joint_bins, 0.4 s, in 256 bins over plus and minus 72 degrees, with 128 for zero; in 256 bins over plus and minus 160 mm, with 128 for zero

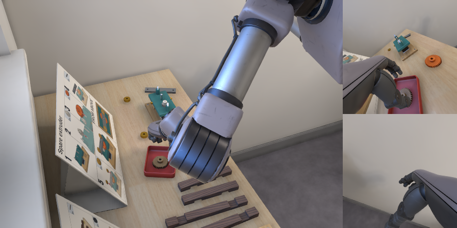R joints 30 -15 62 161 56 -171, 635 -8 972, 0 0 -100, 100 0 0, 96, tips 15 -12 123, 26 105 124, 5 106 125, -16 106 122, -40 102 103. L joints -57 37 113 -19 -25 63, 196 417 918, 1 1 -100, -98 -19 -1, 61, tips 15 -9 124, 24 -85 126, 5 -85 126, -11 -40 64, -27 -38 57. Torso joints 719. Base. Camera -570 559 1720, 75 -15 -65, -20 -98 0

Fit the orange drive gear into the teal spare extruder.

128 128 128 128 128 128 255 128 128 128 128 128 128 128 128 128 128 128 128 128 128 128 147 109 141 182 109 37 160 128 128 128 128 128 128 128 128 128 128 128 128 128 128 129 128 128 128 128
